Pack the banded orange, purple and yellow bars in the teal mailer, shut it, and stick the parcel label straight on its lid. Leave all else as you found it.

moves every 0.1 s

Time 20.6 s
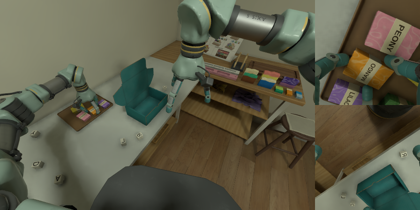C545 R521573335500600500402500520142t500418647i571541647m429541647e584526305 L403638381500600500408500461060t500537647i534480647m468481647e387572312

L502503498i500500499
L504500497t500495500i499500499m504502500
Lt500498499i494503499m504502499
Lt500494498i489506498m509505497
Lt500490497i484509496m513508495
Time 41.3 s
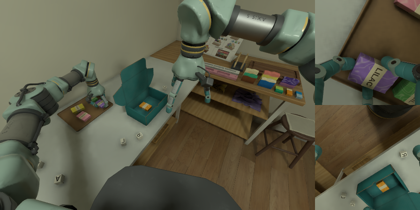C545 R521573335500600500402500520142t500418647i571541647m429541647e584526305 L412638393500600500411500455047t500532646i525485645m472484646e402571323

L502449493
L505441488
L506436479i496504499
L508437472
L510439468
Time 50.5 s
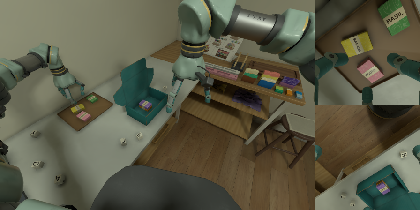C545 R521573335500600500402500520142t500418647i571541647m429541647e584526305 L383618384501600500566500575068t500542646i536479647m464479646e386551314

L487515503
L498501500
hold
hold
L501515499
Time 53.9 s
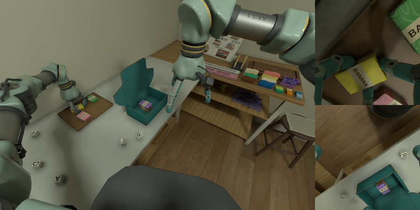C545 R521573335500600500402500520142t500418647i571541647m429541647e584526305 L379638386500600500575500566045t500528645i527484646m472485646e393563318

Rt500504500i497498500m503498500 L501483497
Rt500512500i490494500m510494500 L502467496i486504496m515505495
Ri490494500m510494500 L508450494501503500500
Rt500510499i491495499m509495499 L516443490500506500500
Rt500507499i491495499m509495499 L527441485500512500500
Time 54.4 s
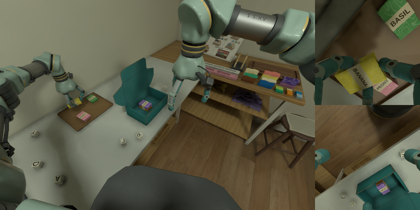C545 R521573335500600500402500520120t500432646i559534647m441534647e584526304 L382623385500600500578500563045t500528645i528484646m472484646e387555314

Rt500506500i490495500m510495500 L535443480500516500500
Rt500505500i489494500m511494500 L540446478500519500500t500495499i485504496m516505495
Rt500506500i489494500m511494500 L542448477499519500500
Rt500507500i490494500m510494500 L543450477499520500500
Rt500508500i490494500m510494500 L545454476499520500500t500495498
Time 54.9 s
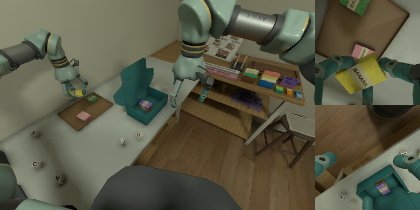C545 R521573335500600500402500520093t500440646i545526646m455526646e584526305 L397602377500600500591500542046t500528646i528484646m472484646e381542307

Rt500509500i490494500m510494500 L546460475500520500500
Rt500509500i490494500m510494500 L549466474500519500500
Rt500509500i490494500m510494500 L552473473499519500500t500496498m516504495
Rt500511500i490494500m510494500 L555479472499519500500i484503495
Rt500512500i490494500m510494500 L558486471499520499500
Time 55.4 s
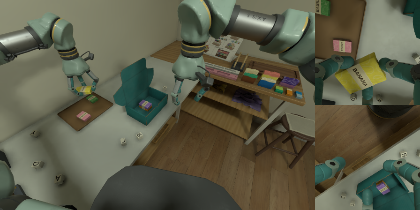C545 R521573335500600500402500520058t500456646i529517647m471517647e584526305 L420588365499600500599501511046t500528645i528484646m472484646e381535306

Rt500512500i490494500m510494500 L560492470500520499500t500496499m515504495
Rt500512500i496497500m504497500 L561496469500520499500
Rt500512500i496498500m504498500 L561498468500519500500
Rt500503500 L561498469499519500500
Rt500507497i487493495m513493495 L560500473499519500500
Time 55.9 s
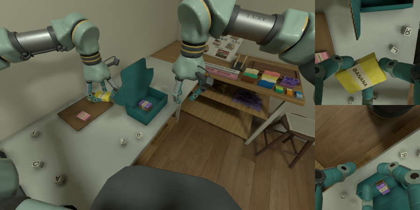C545 R521573335500600500402500520037t500472647i522513647m478513647e584526305 L444587353500600501599501484046t500528645i527484646m472484646e387532311

Rt500503500i499499500m501499500 L557504484499519500500
Rt500506498i493496497m507496497 L553509497500519499500t500497499
Rt500513496i486492493m514492493 L546516516500520499500m516504495
Rt500499501i502501501m498501501 L541520530500519499500
Rt500498502i508504503m492504503 L536525542500518500500
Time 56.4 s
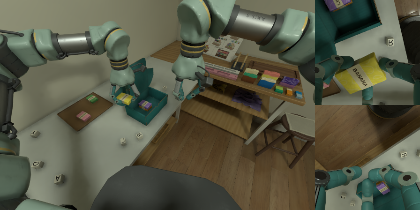C545 R521573335500600500402500520015t500479644i511507643m489507643e583525305 L467593356500600500589500454046t500528645i527484646m472484646e403533323

Ri512507505m488507505 L534526548500515500500
L533528551501511500500
L534527551
L533528551i484503495
L531526548
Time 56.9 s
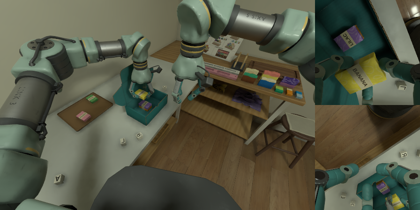C545 R521573335500600500402500520031t500476646i521512646m479512646e583525305 L481604375500600499582500443046t500528645i527484646m472484646e425539332

L521518534
L511508517
hold
Lt500498500
Lm516503495
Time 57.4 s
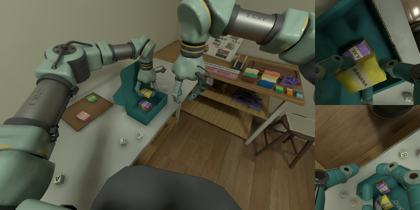C545 R521573334500600500402500520032t500476646i521512646m479512646e583525305 L486609384500600500582500443046t500528646i527484646m472484646e436543335

hold
Lt500497499
L500499500
R501499498
hold
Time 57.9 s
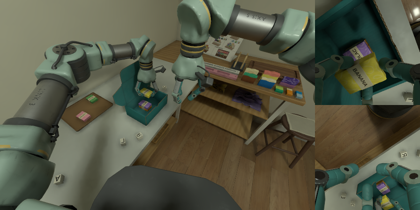C545 R521573335500600500402500520032t500476646i521512646m479512646e583525304 L486609385500600500582500443046t500528646i527484646m472484646e435543335

R501498498 L500499499
hold
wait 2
L495518502t500498499
L491537504
L489551505
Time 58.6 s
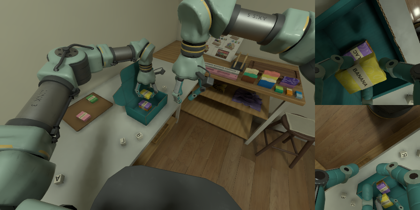C545 R521573335500600500402500520032t500476646i521512646m479512646e583525305 L484615386500600500582500443046t500528645i527484646m472484646e435547335

L492547504
L495535502
L498523500i488503497m512503497
L500511499t500499500i496501499m504501499
Lt500501500i501500500m499500500
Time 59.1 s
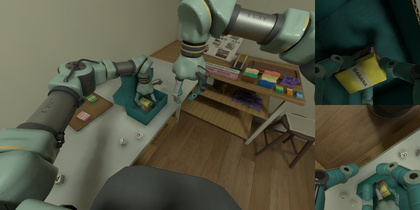C545 R521573334500600500402500520032t500476646i521512646m479512646e583525304 L482630387500600500582500443046t500528645i528484646m472483646e436556335

Lt500502500i502499500m498499500
Lt500504500i503498500m498498500
Lt500505500i503497500m497498500
Lt500507501i504497500m496497500
Lt500506501m498499500
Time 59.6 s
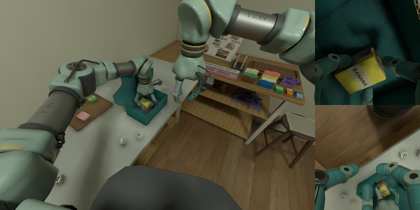C545 R521573335500600500402500520032t500476646i521512646m479512646e583525304 L482631388500600500582500443055t500533646i531482647m468482646e436556336

hold
Lt500503500
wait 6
L500498497
hold
hold
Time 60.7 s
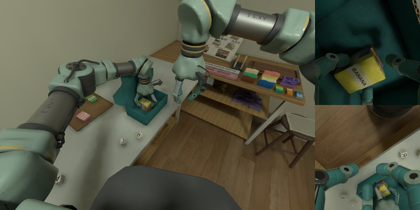C545 R521573335500600500402500520032t500476646i521512646m479512646e583525304 L482631387500600500582500443062t500539646i534480647m467481646e436556335

hold
L500483499
L500467498
L504450496
L507444492t500496500i497502500m503502500
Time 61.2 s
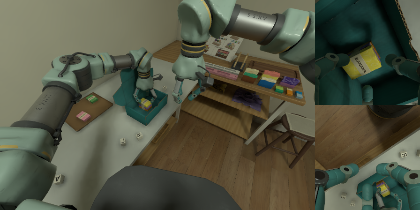C545 R521573334500600500402500520032t500476646i521512646m479512646e584525304 L483620387500600500582500443062t500539646i534480647m467481646e435551335

L509438489t500489500i490506500m510506500
L508434487t500489500i490506500
L506431486t500489500i490506500m510506500
L503430486t500497499i496503499m504502499
L501430486t500498500i498502500m502501500
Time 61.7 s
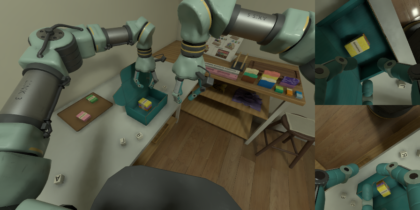C545 R521573335500600500402500520032t500476646i521512646m479512646e583525304 L485591382500600501582500443036t500526646i523487646m478487646e434533333

L501430485t500498499i497502499m502501499
L501430486t500494498i492504497m507504497
L502433486t500501500i499500500m501500500
L501453490t500497500i495502499m504502499
L501476494t500501502i503498502m498499502
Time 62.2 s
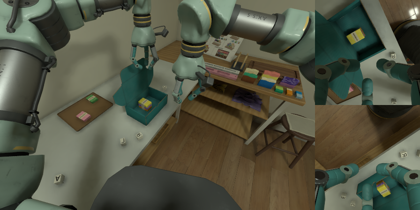C545 R521573335500600500402500520032t500476646i521512646m479512646e583525305 L486565377500600501582500443028t500523645i518489645m482489645e436516327

Lt500499500i498501500m501501500
Lt500502501i502499501m497499502
Lt500501501i502499501m498499501
L500499498
hold
hold
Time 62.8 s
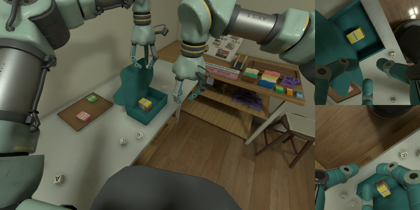C545 R521573335500600500402500520032t500476646i521512646m479512646e583525304 L486564377500600500582500443032t500524647i520488647m479488646e436515327

hold
L500499498
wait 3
B500499502
B501496508
B502491517
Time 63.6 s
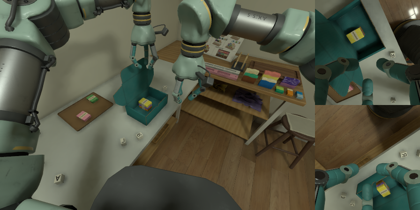C545 R521573335500600500402500520032t500476646i521512646m479512646e584525304 L486564377500600500582500443032t500524647i520488647m479488647e436515327

B504486527
B505482536
B506477544
B507473552
B509469560
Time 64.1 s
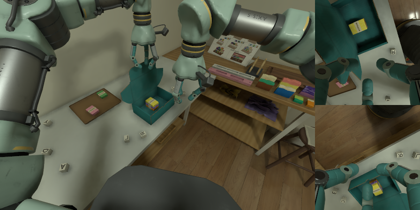C545 R521573335500600500402500520032t500476646i521512646m479512646e584525304 L486565377500600500582500443032t500524647i520488647m479488647e437515327

B510466568
B511463574
B512460579
B514458582
B514456586
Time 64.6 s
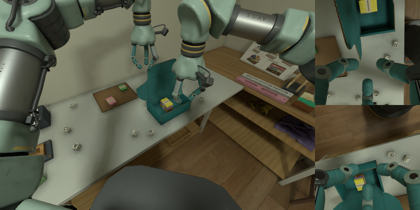C545 R521573335500600500402500520032t500476646i521512646m479512646e584525305 L486564377500600500582500443032t500524647i520488647m479488647e437515327

B514455589
B514454590
B515454590
B515455589
B514456588
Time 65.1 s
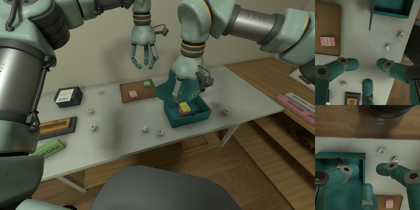C545 R521573335500600500402500520032t500476646i521512646m479512646e583525305 L486564377500600500582500443032t500524647i520488647m479488647e436515327

B514457585
B513459582
B512461577
B511464571
B510467565
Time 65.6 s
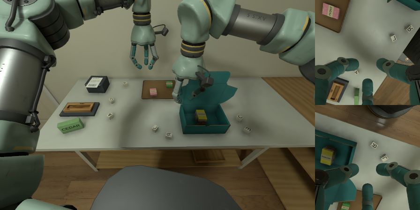C545 R521573335500600500402500520032t500476646i521512646m479512646e583525305 L486564377500600500582500443032t500524647i520488647m479488647e436515327

B509471558
B507475550
B506479541
B504483532
B503488523
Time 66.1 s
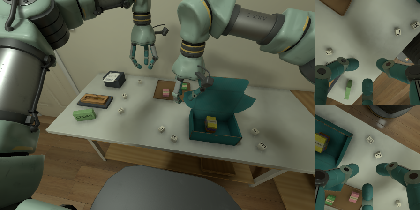C545 R521573335500600500402500520032t500476646i521512646m479512646e583525304 L486564377500600500582500443032t500524647i520488647m479488647e436515327

B501493514
hold
hold
hold
hold
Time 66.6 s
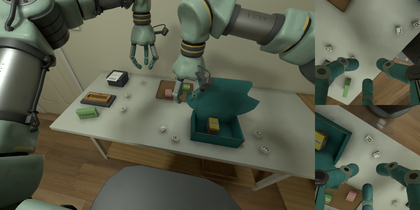C545 R521573335500600500402500520032t500476646i521512646m479512646e583525305 L486564377500600500582500443032t500524647i520488647m479488647e436515327

hold
hold
hold
hold
hold
R518501498502488500500 L509503497499495499500
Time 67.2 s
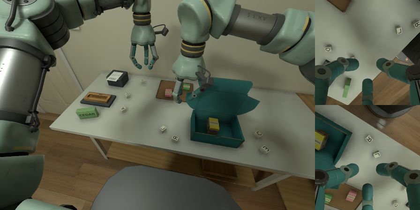C545 R521573335500600500402500520032t500476646i521512646m479512646e583525304 L486564377500600500582500443032t500524647i520488647m479488647e436515327

R537503498504476500500 L519507496498490497500
R553505498506466501500 L527511495497486496500
R557505498506464501500 L530511495497485496500
R556505498506464501500 L529511495497484496500
R554504498506465500500 L528511495497484496500
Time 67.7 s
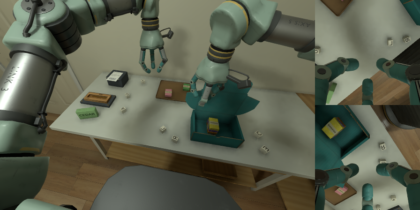C545 R540575335497600507403499476032t500476646i521512646m479512646e601526295 L495569376505600497591494459032t500524647i520488647m479488647e441519329

R553505498506465500500 L527511495497485495500
R553504498506464500500 L526511495497485495500
R554505498506464500500 L526512495497485495500
R554505498506464500500 L527512495497485495500
R554505498506464500500 L527511495496485495500
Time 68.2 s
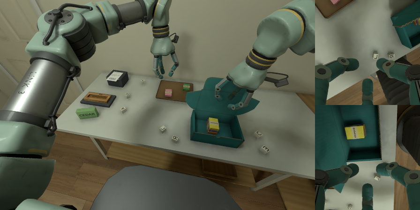C545 R564578334491599513428503430032t500476646i521512646m479512646e620530280 L508574374513599494597486482032t500524647i520488647m479488647e447525331

R553505499506464500500 L527511495496485495500
R553504499506464500500 L526511496497485496500
R553505499506464499500 L526512495497485496500
R553504499507464499500 L526511495497485496500
R553505499506464500500 L525511495497485495500
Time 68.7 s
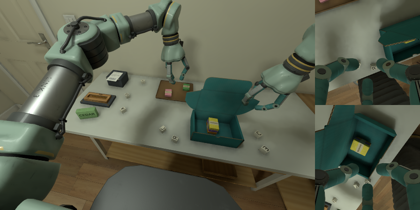C545 R587580334484598515474510404032t500476646i521512646m479512646e631534265 L520580373520598492598480505032t500524647i520488647m479488647e453531333

R552504499506464500500 L525511495497485495500
R551505501506464500500 L525512495497485495500
R545505506507464500500 L526511495497485495500
R538505514506464500500 L525511496497486496500
R527505526506464500500 L517507497498490497500
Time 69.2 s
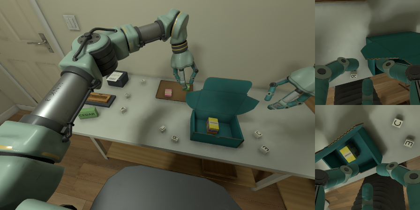C545 R608583336475596513526519405032t500476646i521512646m479512646e634537260 L532585371529596493593474528032t500524647i520488647m479488647e458537334

R517505536506464499500 L507503498
R508506544507464499500
R502505546507466499500
R499503534505475500500
R499500518
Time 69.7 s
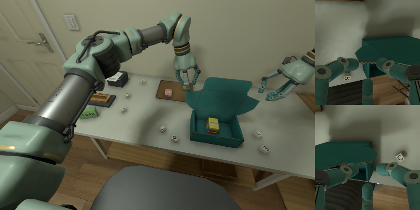C545 R613586353470595506568526432032t500476646i521512646m479512646e622536279 L534586371530595494591473532032t500524647i520488647m479488647e459538334

hold
hold
hold
hold
hold
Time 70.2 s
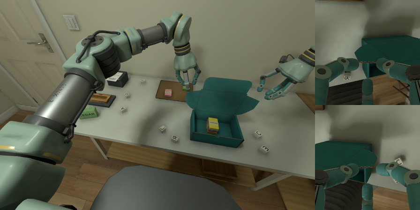C545 R613586355469595506571527435032t500476646i521512646m479512646e620536281 L534586371530595494591473532032t500524647i520488647m479488647e458538334

R497499499 L497500500
R496498499 L496500500
R496498498
hold
R497498498 L498499499
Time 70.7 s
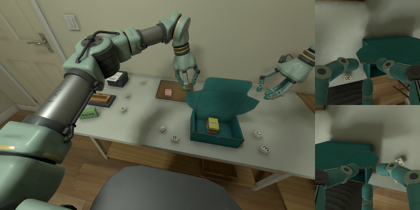C545 R613586355470595506571527435032t500476646i521512646m479512646e620536281 L534586371530595494591473532032t500524647i520488647m479488647e458538334

hold
hold
R494510499 L502511498
R490522500499501500500 L505522497
R487532501 L508533496
